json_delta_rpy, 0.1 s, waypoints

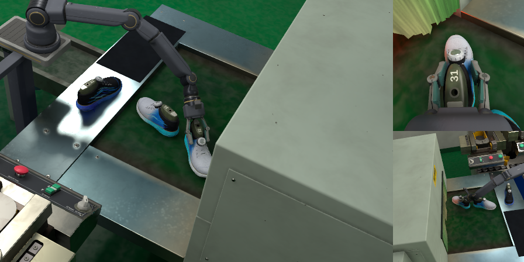R 783 10 77, 56 -58 -59, -75 -65 -8, 49. Camera 1127 -1209 1474, -19 66 -73, 89 43 15

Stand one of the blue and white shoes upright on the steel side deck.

{"arm": {"position": {"x": 2.1, "y": -1.0, "z": 5.0}, "rotation": {"roll": -0.1, "pitch": -0.4, "yaw": 0.1}, "grip": 0.41}}
